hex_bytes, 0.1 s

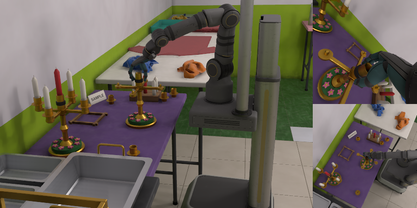R -98 521 1669, 1 100 0, -93 1 36, 44, tips 13 10 104, 20 67 105, 5 68 105. Camera 1460, -1 36 93, 100 4 0

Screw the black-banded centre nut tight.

8027FC8088007E65B96F9800800800800800800800800800
